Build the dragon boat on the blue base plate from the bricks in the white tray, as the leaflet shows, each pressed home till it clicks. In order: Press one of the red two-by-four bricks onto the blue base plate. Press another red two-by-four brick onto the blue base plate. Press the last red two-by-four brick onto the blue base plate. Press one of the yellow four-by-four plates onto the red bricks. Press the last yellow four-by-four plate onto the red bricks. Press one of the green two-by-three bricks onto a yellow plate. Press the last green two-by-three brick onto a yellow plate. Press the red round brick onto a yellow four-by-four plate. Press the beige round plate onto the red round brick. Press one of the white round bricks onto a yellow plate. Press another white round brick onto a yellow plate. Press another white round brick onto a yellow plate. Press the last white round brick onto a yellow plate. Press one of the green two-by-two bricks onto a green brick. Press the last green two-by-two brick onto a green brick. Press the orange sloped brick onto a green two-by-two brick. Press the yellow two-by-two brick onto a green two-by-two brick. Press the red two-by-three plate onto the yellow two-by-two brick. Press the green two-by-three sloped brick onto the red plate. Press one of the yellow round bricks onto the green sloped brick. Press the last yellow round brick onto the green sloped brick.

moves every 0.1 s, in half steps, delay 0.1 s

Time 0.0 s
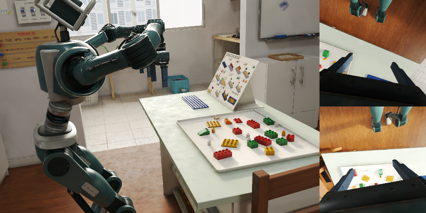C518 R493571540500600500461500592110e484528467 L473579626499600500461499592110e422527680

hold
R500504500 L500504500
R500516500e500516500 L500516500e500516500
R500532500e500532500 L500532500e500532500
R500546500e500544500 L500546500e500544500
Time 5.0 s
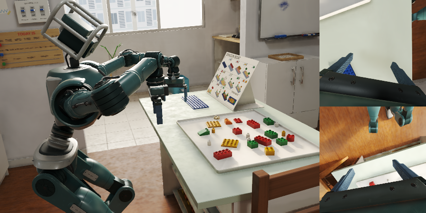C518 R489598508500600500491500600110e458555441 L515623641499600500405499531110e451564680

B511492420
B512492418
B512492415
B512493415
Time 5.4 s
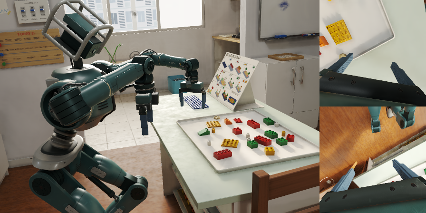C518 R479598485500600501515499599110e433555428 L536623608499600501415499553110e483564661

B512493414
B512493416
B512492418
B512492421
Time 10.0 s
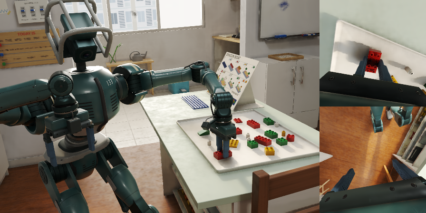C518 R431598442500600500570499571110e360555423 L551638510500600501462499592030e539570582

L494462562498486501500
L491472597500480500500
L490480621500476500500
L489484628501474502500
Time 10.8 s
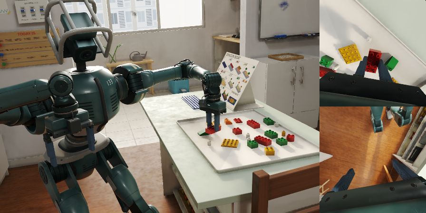C518 R431598442500600500570499571110e360555423 L547627557499600500433500575030e521576627

L490492633503472501500e407546585
L491492635502472499500e401552575
L489494636500472500500e398544563
L488496634501474502500e398510555
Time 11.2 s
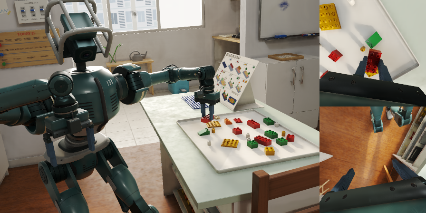C518 R431598442500600500570499571110e360555423 L545626581500600500421500562030e505583640

L489498636501474502500e398478548
L490496637503472501500e404470538
L489494636503472501500e407472529
L491496635502472499500e418478520
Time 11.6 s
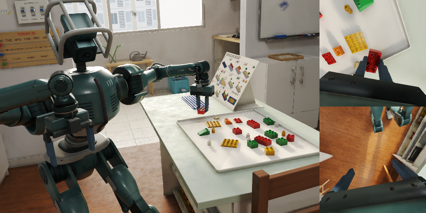C518 R431598442501600500570499571110e360555423 L543625609499600500411499545030e484582650

L491500635502472499500e435488512
L491500635502472499500e448502506
L490500633500474500500e460500503
L488502634500472500500e466496502
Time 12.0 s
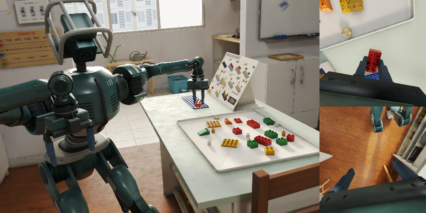C518 R431598442501600500570499571110e360555423 L540624641499600500403499524030e467580653

L488504634503472501500e479498501
L490504633503472501500e496498500
L491506635503474501500e504496500
L491508635502474499500e522492501
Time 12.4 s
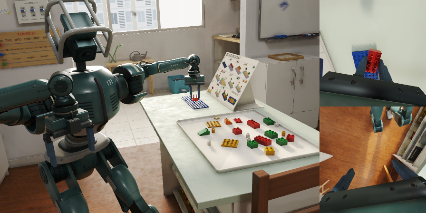C518 R431598442500600500570499571110e360555423 L538625666499600500400499506030e465579654

L491512635502472499500e534494498
L492514629503474501500e551494495
L493520615503476501500e564496494
L494524597503480501500
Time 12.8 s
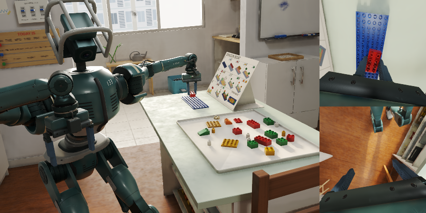C518 R431598442500600500570499571110e360555423 L535628696499600499401499484030e475578653

L498526569503486501500
L498530543503492501500
L501524521
hold
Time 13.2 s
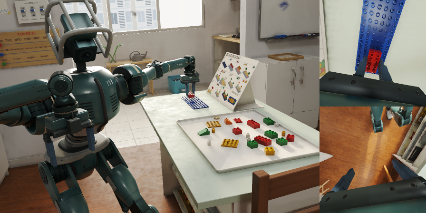C518 R431598442500600500570499571110e360555423 L534633706499600500403499477030e484578650

L503502501500500500500
hold
hold
L504502500
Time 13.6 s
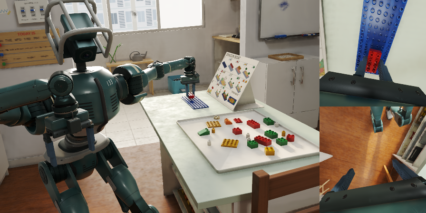C518 R431598442500600500570499571110e360555423 L535633707499600500403499477030e486579650

L505504501
L504506502
L501506502
L500506500
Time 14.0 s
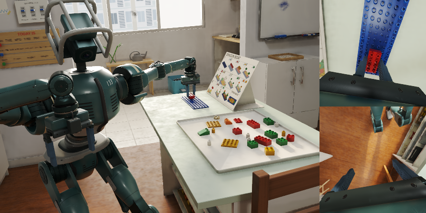C518 R431598442500600500570499571110e360555423 L535634707499600500403499477030e488579649

L502504499
L500502500
L500502500
hold
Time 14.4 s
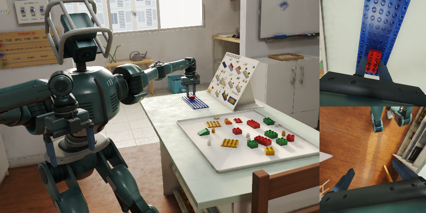C518 R431598442500600500570499571110e360555423 L535635707499600500403499477030e488580649

L500502500
L500504500
L500506500
L502514499
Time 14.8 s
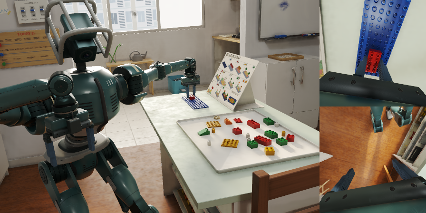C518 R431598442500600500570499571110e360555423 L535635707499600500403499477030e488580649

L502524499
L502526499
hold
hold
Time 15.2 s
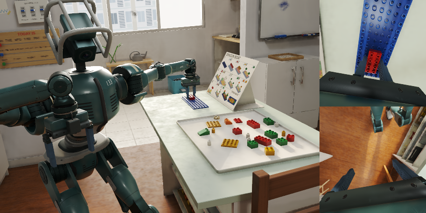C518 R431598442501600500570499571110e360555423 L535637707499600501403499477031e488581649

hold
L500508500
L500502500498500501510
L500500500500500500506
hold
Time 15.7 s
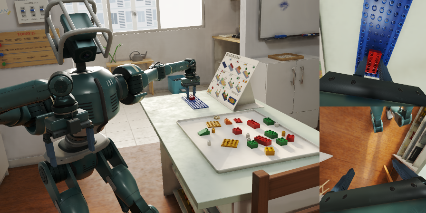C518 R431598442500600500570499571110e360555423 L535637707499600501403499477036e488581649

hold
hold
hold
L503478493
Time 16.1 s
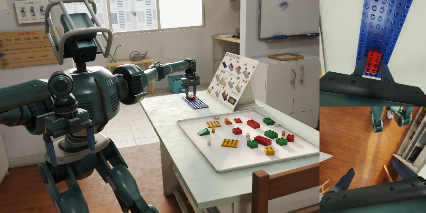C518 R431598442500600500570499571110e360555423 L535637707499600501403499477036e487581649

L507456481497498499504
L517452455497496499500
L528460424497496499500e453494512
L537470395497494499500e453500512
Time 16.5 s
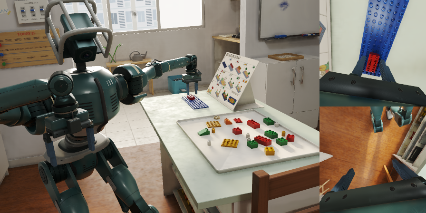C518 R431598442500600500570500571110e360555423 L539628698499600500403499475040e481577651

L542476381497492499500e466506506
L543482375497492499500e483506503
L545486374496492500500e502508499
L547488373496492500500
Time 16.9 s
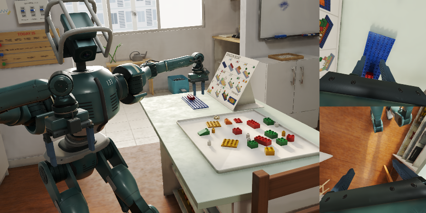C518 R431598442500600500570500571110e360555423 L546624676500600499404499471040e476578652

L546492371495492499500
L546494371496492498500e531508493
L547494373497492499500
L547496373496494500500
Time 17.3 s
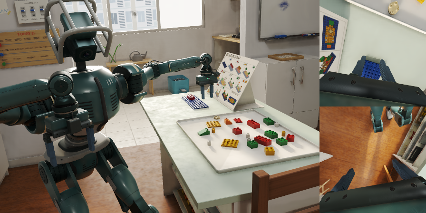C518 R431598442500600500570500571110e360555423 L557622646501600497407500464040e483579651

L546498371496494500500e557498482
L546500371496492498500e559502478
L545500374496492498500e563500473
L547500373496492498500e572494465
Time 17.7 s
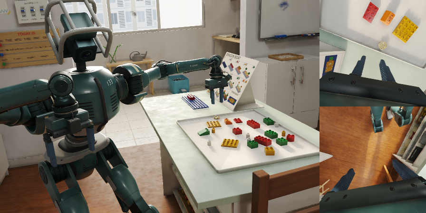C518 R431598442500600500570499571110e360555423 L566622623502600496408500460040e492579648

L544500377497492499500e574492460
L543502375497492499500e576492451
L545504374497492499500
L545506374496492498500
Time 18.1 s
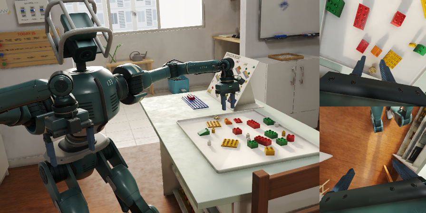C518 R431598442500600500570500571110e360555423 L576623593502600494411499454040e512577636

L543506375496494498500
L545506374496494498500
L546508376497492499500
L545510374499492498500e561494404
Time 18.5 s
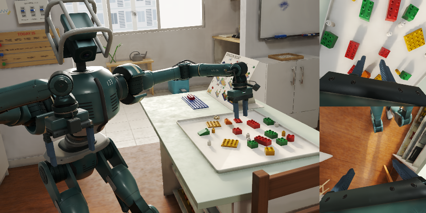C518 R431598442500600500570500571110e360555423 L584624570503600492413499450040e523576624

L545512374498492497500e553492399
L542514385498494497500e544496400
L537516400498494497500e536500405
L528516424
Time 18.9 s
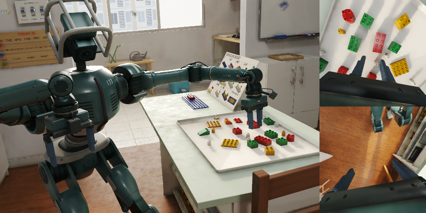C518 R431598442500600500570500571110e360555423 L594628542505600491416499445040e536575598

L519516451499496498500
L510514475
hold
L502500499
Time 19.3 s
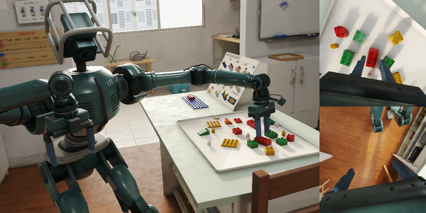C518 R431598442500600500570499571110e360555423 L596630535506599491417500444040e538576590

hold
hold
L501508502
L500518504499500498500
L499526503
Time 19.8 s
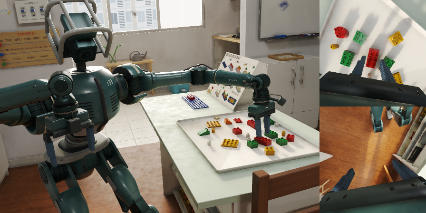C518 R431598442500600500570499571110e360555423 L597631535506599491417500444040e538576591

L500528500
L502524499
L500520500
hold
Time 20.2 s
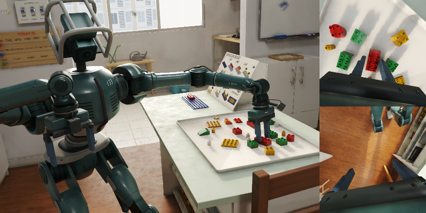C518 R431598442500600500570499571110e360555423 L597637535506599491417500444040e538578591

L500504500
L500500500500500500460
hold
hold
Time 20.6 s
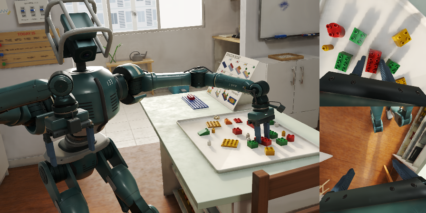C518 R431598442500600500570499571110e360555423 L597638535506599491417500444036e538578591

hold
hold
hold
L499478505
L494456518500502500500
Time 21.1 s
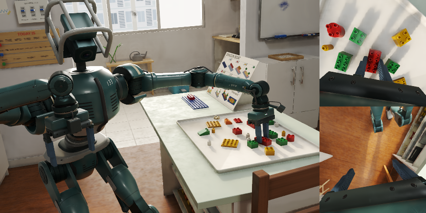C518 R431598442500600500570499571110e360555423 L596637535506599491417500444030e538578592

L482448551500504500500
L470456584500506500500
L461468608501506502500
L455476619499508503500
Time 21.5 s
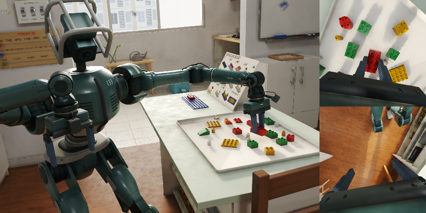C518 R431598442500600500570499571110e360555423 L592627547507599490416501446030e533575607

L452482625499508503500
L452486628501508502500
L453490627500508500500
L454494624501508502500
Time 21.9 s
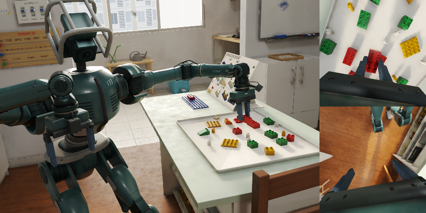C518 R431598442500600500570499571110e360555423 L584624570506599490413500451030e523576624

L454494624501508502500
Re500500500 L453494627501510502500e419512563
L453498627500508500500e420512556
L454500624500508500500e420514546
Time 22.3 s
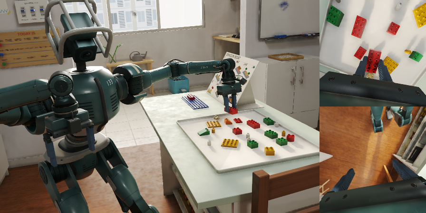C518 R431598442500600500570499571110e360555423 L573622600505599489410500457030e502578642

L454500624501508502500
L456502623500508500500
L454502624500508500500e436508525
L452502625500508500500e440506520
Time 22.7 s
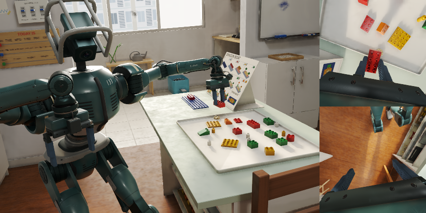C518 R431598442500600500570499571110e360555423 L563622626504599489407500462030e487579649

L456504623501508502500e450504514
L456506623503508501500e455498511
L455508626502508499500e463500509
L453508627502508499500e471498506
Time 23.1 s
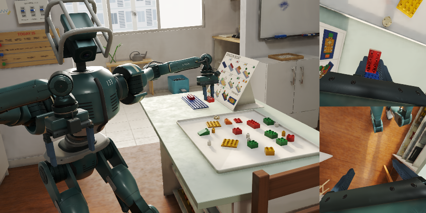C518 R431598442500600500570499571110e360555423 L555623649503599488406499467030e479580652

L454510624500508500500e483494503
L455514621501508502500e498492501
L458516612503508501500e509496499
L465518596502508499500e514498496
